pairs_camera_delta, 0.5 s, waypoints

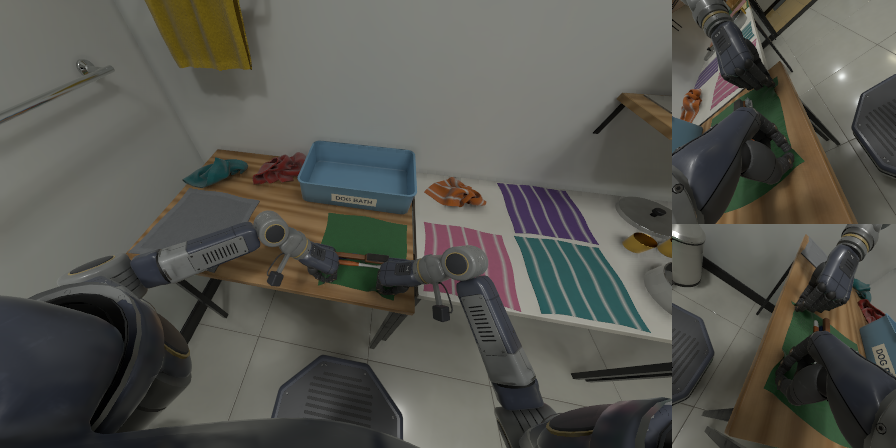R 143 187 622, 0 61 79, -95 -24 19, 0, tips 15 45 121, 19 53 123, 6 44 69, -9 40 61, -21 40 56. L -32 157 644, 0 61 79, -99 -8 6, 0, tips 16 -41 122, 18 -55 124, 7 -45 63, -10 -42 56, -22 -41 51. Base. Head 10 52. Camera 618, 0 -62 -79

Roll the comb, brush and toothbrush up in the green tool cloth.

R: position x=-3 y=-1 z=+0 thumb thumb_x=+5 thumb_y=+29 thumb_z=-16 index index_x=+4 index_y=-28 index_z=-16 middle middle_x=+0 middle_y=+0 middle_z=+1 ring ring_x=+0 ring_y=+0 ring_z=+1 little little_x=+0 little_y=+0 little_z=+0 | L: position x=+3 y=+2 z=+1 rotation rx=-0.1 ry=+0.0 rz=+0.0 thumb thumb_x=+3 thumb_y=-30 thumb_z=-16 index index_x=+5 index_y=+30 index_z=-17 middle middle_x=+0 middle_y=+0 middle_z=+0 ring ring_x=+0 ring_y=-1 ring_z=+0 little little_x=+1 little_y=+0 little_z=+0 | base forward=+0 left=+0 turn_left=+0.0 | head pan=+0.1 tilt=-0.1
